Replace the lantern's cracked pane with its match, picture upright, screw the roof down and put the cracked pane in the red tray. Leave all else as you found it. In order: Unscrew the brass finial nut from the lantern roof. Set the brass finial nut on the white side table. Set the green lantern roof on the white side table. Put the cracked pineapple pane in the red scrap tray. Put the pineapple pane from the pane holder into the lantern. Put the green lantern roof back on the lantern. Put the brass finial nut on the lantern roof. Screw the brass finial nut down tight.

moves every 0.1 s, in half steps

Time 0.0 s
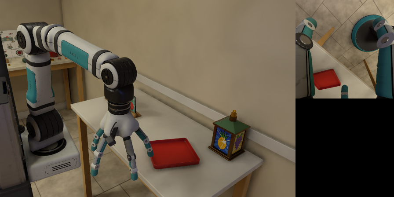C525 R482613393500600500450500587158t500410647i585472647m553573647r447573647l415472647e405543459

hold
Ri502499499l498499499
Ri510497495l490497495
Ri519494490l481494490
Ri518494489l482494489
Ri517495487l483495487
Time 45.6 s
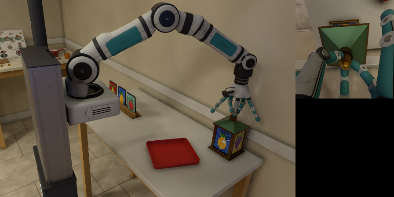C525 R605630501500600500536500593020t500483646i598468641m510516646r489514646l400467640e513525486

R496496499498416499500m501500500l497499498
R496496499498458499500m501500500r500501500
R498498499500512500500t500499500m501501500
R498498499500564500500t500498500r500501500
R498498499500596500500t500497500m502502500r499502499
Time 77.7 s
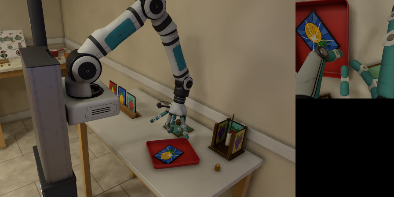C525 R535665514482596479566528570025t500479647i611464631m512517647r488517646l389464631e499515506

R438462578505504495500i503499497
R441464577505504497500i503499497l498500498
R440466579505504497500l499500499
R439466582505504495500
R437466582505504495500
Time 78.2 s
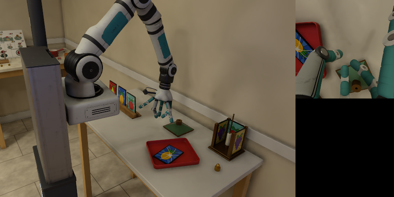C525 R518655539487598483570521568024t500480647i612464630m512516647r488516646l387463629e485507514

R440466580505504495500
R440468579505506495500
R440468580507506496500
R440470580507504498500
R440472580505504497500
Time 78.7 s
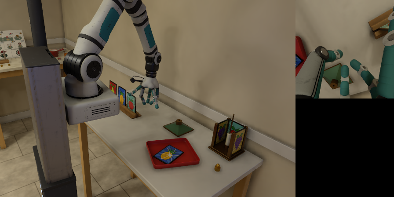C525 R501647561491599488574515566024t500480647i612464630m512516647r488516646l387463629e472503519

R437472582505504495500
R437472584505504495500
R437476582505504495500
R440480580505504495500
R437482582507504496500
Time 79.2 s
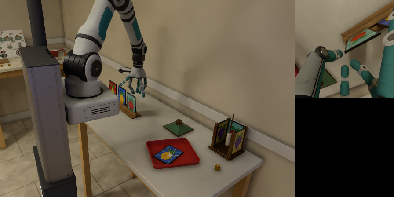C525 R485641583495600492577509564024t500480647i612464630m512516647r488516646l387463629e461503525

R437482584507504496500
R437488584505504497500
R439492582505504497500
R440498580505504495500
R444502573507502496500
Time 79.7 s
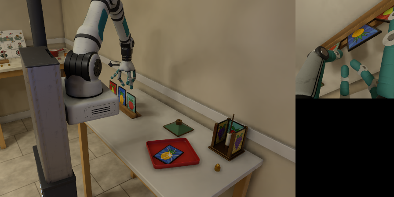C525 R468638606499600497579503561024t500480647i612464630m512516647r488516646l387463629e452508534

R455504554505502497500
R472502534
R488500513
R498498501502500501500
hold
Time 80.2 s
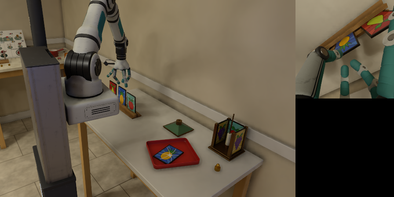C525 R462640615500600499580500560024t500480647i612464630m512516647r488516646l387463629e449511538

hold
hold
hold
R501506496
R503516497499500502500
R505530497499500504500
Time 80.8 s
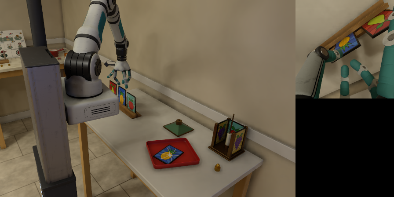C525 R462642615499600499580501560024t500480647i612464630m512516647r488516646l387463629e450512539

R506538500498500506500
R505540497
R501536498499500502500
R499524498
R499514496t500502500i501500499m499499500r501499500
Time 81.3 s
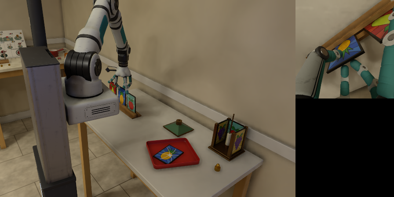C525 R463651615497600498580504560024t500480647i612464630m512516647r488516646l387463629e452518544

R499506496t500506500m497496500r503496500
R499504496
Rt500506500m496496500r503496500
Rt500506500m496495500r503496500
Rt500506500r503496500
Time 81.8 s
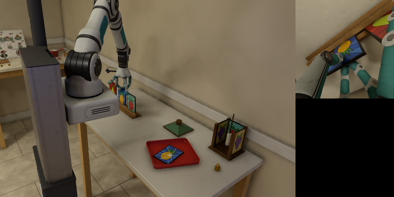C525 R463652615497600498580504560009t500489647i611464631m507510647r492511647l387463629e452519544

Rt500506500m496495500r503496500
Rt500506499m496494500r503495499
Rt500502498m498497498r502498499
Rt500510494i501500499m494492494r505493495l502501502
Rt500518488i498501502m490487488r509488490l505502504
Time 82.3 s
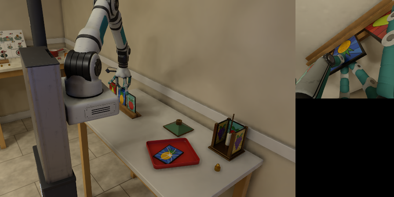C525 R463652615497600498580504560003t500492647i610464632m506508648r493508647l388464630e452519544

Rt500523484i495501504m487483485r512484487l506502505
Ri493502505l506502505
Ri493502505l506502505
Ri494502504l506502505
Ri494502504l506502504
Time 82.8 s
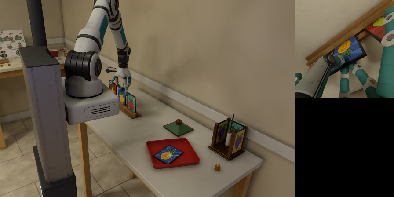C525 R463652615497600498580504560002t500493647i602467638m506508647r494508646l396467637e452519544

R499494498i494502504l507502504
Ri493502504l507502504
Ri494502504l507502504
hold
Ri497501502l505502503
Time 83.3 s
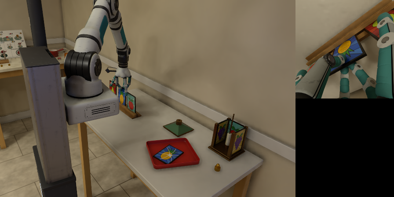C525 R463652615497600498580504560002t500493647i593470644m506508647r494508646l407470643e452519544

R499492498i499500500l505501502
R501484498
R503468497
R505452497i498501501
R514434496
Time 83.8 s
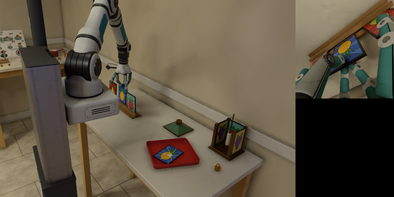C525 R464645615497600498580504560002t500493647i591470644m506508647r494508646l411471645e451515541

R529422492
R547422482
R561430470
R571440456
R576448447501500498500
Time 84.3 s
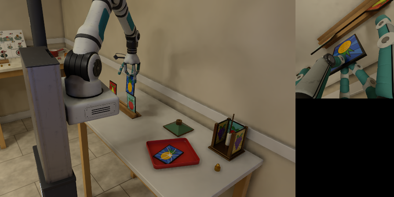C525 R479627609497600498580504560002t500493647i590471645m506508647r494508646l411471645e456506531

R577456441
R578462439
R578466437
R578470437
R577472433501500498500
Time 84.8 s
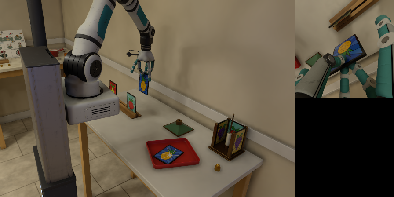C525 R500618593497600499580503560002t500493647i590471645m506508647r494508646l411471645e462499520

R579474429
R581476427
R581478429
R579480429501500498500
R577482428
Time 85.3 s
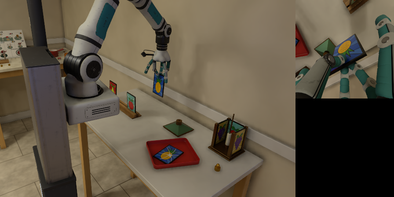C525 R520614577498600499580502560002t500493647i590471645m506508647r494508646l411471645e467496510

R577482428
R575484428
R577486428
R575486426499502498500
R576488424
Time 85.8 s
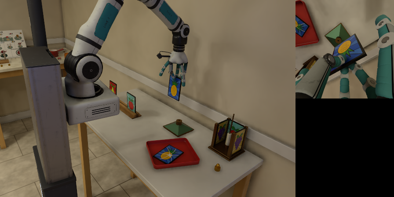C525 R542610556499600499580501560002t500493647i590471645m506508647r494508646l411471645e473495502

R576488424501500498500
R576490422
R576492422501500498500
R574492421
R574494421
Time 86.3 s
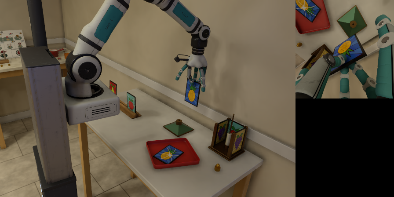C525 R563608536499600500580500560002t500493646i590471645m506508647r494508646l411471645e482497496

R574494421
R573496421
R571498420
R568500422
R567502419t500521486i499500500m488482486r510485488
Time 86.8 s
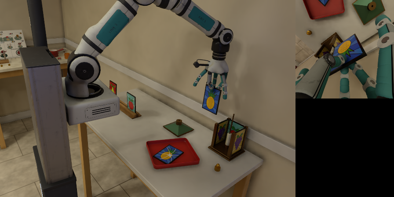C525 R583608516499600500580500560002t500493647i590471645m506508647r494508646l411471645e492503490

R565506417
R559512417
R547516422
R531518434
R515516454
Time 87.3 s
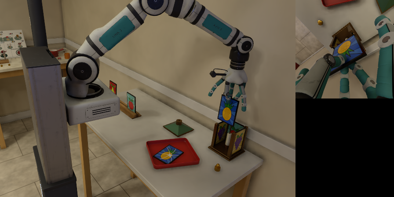C525 R595612498499600500580500560002t500493647i589471645m506508647r494508646l411471645e502511483

R505508474
hold
R498498499
hold
hold
hold
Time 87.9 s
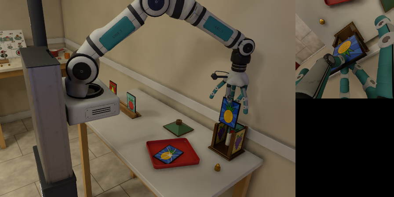C525 R596614495500600500580500560002t500493647i589471645m506508647r494508646l411471645e503511482

hold
R496498501
hold
hold
hold
R498500499
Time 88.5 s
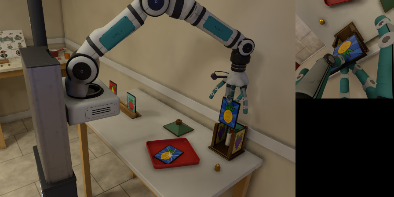C525 R596614495500600500580500560002t500493647i589471645m506508647r494508646l411471645e503511482

R497502497
R495506496
R495506496
R495506496
R495506496
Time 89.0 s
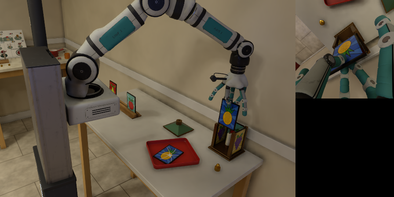C525 R596616494500600500580500560002t500493647i589471645m506508647r494508646l411471645e503511482

R497508497
R498508499
R498508499
R498508499
R496506499
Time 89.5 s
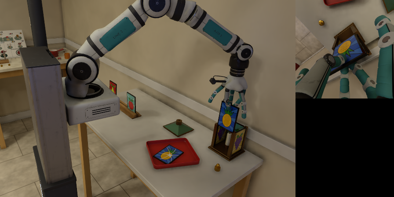C525 R596619494500600500580500560002t500493647i589471645m506508647r494508646l411471645e504512482

R496506499
hold
R498500499
hold
hold
R498504499501500498500
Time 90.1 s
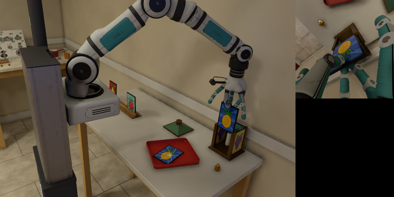C525 R596620494500600500580500560002t500493647i589471645m506508647r494508646l411471645e504513482

R496512499
R496526499
R496542499t499521485m488482485r510485489
R498560499501500498500
R498570499
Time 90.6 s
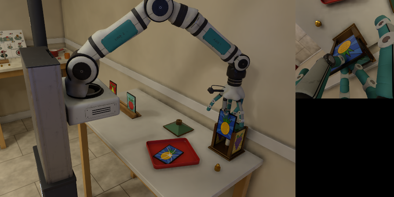C525 R595631494501600500580499560002t500493647i589471645m506508647r494508646l411471645e507516483

R499574498
R499572498
R498564499
R498554499
R498534499
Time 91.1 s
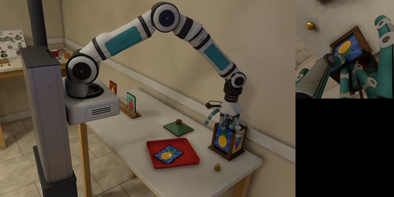C525 R595649494501600500580499560002t500493647i589471645m506508647r494508646l411471645e513524483

R498518499t499516489m491486489r507489492
R498504499t500506497m497495497r503496498
R498502499t500499500m500501500r500501500
hold
Rt500500499m500500499r499500499
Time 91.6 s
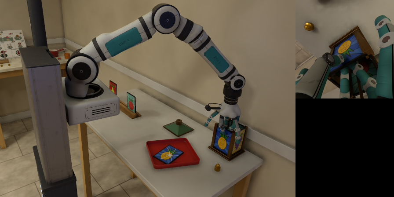C525 R595651494501600500580499560006t500491647i589471645m507509648r493510647l411471645e514526484

Rt500500499m500500499r499500499
Rt500497500i503499499m501502500r498502500l497499499
Rt500492499i510497495m503505500r497505500l490497495
Rt500489499i513496492m504506499r496507500l487496493
R498498499t500493500i516495489m503504500r497505500l487496492
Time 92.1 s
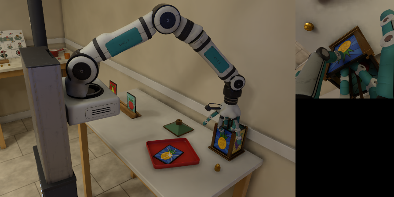C525 R595651494501600500580499560020t500481646i599468639m510514646r489515646l401468639e514526484

Ri512496491r499502500l488496492
R498496499t500500501i509497493l490497492
R498488499t500501500i506498495l493498494
R498474499
R498452499l498499498
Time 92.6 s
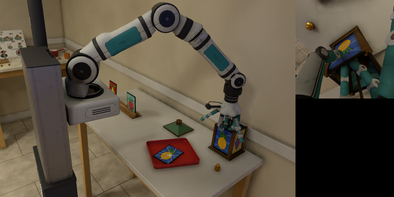C525 R595648494501600500580499560022t500481647i612464630m511515647r489516646l391465633e513525483

R496434499
R489426501500498500500i501500499
R480430505500496500500t500498500m502502500r499501501l496499496
R458446517500490500500t500495500m504505500r497504501
R435464529499484502500t500492500m506507500r495507500
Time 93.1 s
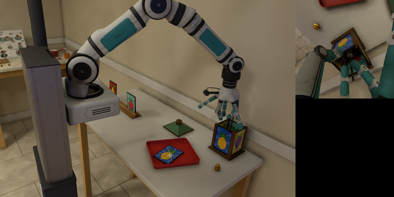C525 R589631497502600500577498564028t500478647i613464629m513518647r487518647l391465633e505514483

R421486544499482502500t500490500m506508500r494508500
R416506555500480500500
R415526563500478500500
R423538565499478502500
R431546568499478502500
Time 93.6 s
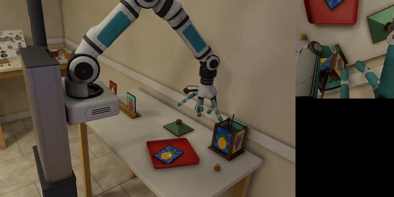C525 R570635510501600500565499576045t500469647i613464629m518525647r482525647l391465633e495505490

R439550568500480500500
R445552569500480500500
R449554571502478501500
R454554574502478501500
R459554578500480500500
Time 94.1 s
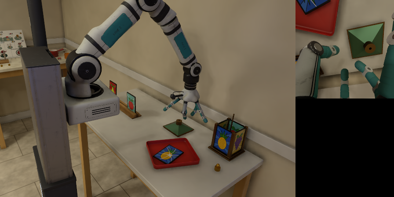C525 R555651532501600500547500588046t500469647i613464629m518525647r482525647l391465633e496509501

R466550582500480500500
R473544580502480501500
R482532562502484501500
R491518539500490500500
R498506516
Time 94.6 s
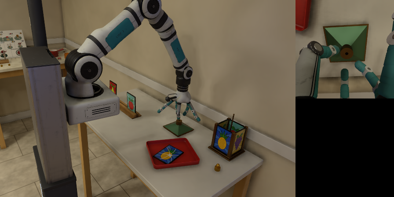C525 R550660548501600499535500594046t500469647i613464629m518525647r482525647l391465633e497517513

R499500504
hold
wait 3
R500498494
R502498494
hold
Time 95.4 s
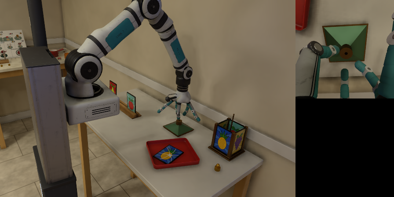C525 R550661548501600500535500594046t500469647i613464629m518525647r482525647l391465633e497517513

hold
hold
R498508499502500501500
R498520499
R498536501
R497544503
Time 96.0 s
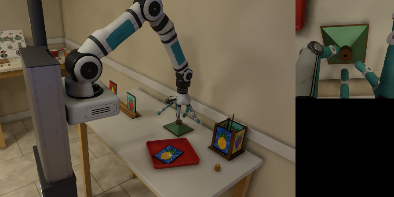C525 R550665549500600500535500594046t500469647i613464629m518525647r482525647l391465633e499520514

R498538501
R501522498t500502500m499498500r501498500
R501510498t500505500m497496500r503496500
R499504498m497496500
R499500498t500505500m497496500r504496500
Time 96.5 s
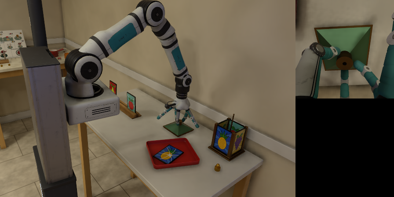C525 R550671549500600500535500594040t500472647i613464629m516522647r483522647l391465633e501525516

Rt500505500m497495500r504496500
R499498498499502502500t500505500m497496500r503496500
Rt500504498i499500501m497496498r502496498
R499498498500500500500t500509495i494502505m495494495r505493495l499500499
Rt500510494m494492495r506491494l503501502
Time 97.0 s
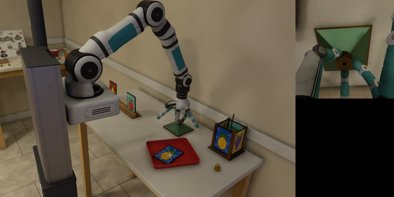C525 R549671549500600500535500594030t500477647i612464629m513518647r486519647l391465633e501525516

Ri494502505r506492495l505502504
Rt500512494i494502505m493491495r507491495l504501503
Rt500513493i494502505m493491494r507490494l502501501
Ri494502504r508490494l501500500
Rt500513493i494502504m493490494
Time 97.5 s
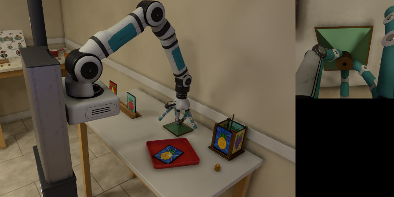C525 R549671549500600500535500594028t500478646i602467638m513518646r487518646l403468642e501525516

Ri493502504
Rt500514493i493502504r508489494
Ri493502504l496499497
Ri494502503
hold
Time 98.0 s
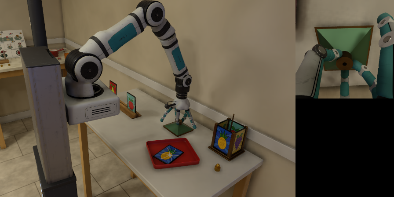C525 R549671549500600500535500594028t500478646i593470643m513518646r487518646l405469643e501525516

R501490498
R501482498
R504464493
R508440488
R519422478
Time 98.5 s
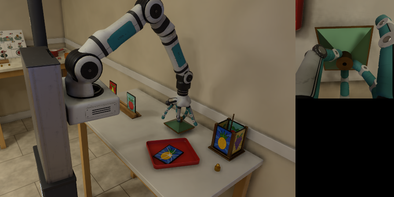C525 R550664548500600500535500594028t500478646i590471645m513518646r487518646l405469643e499520514

R532414468
R543414460
R551416454
R554420451
R557422448
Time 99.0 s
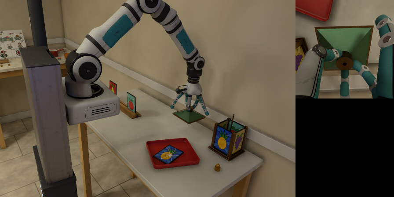C525 R560645540500600500535500594028t500478646i590471645m513518646r487518646l405469643e496511504

R559424446
R562422443r509490493
R563426439
R565428440
R565432440
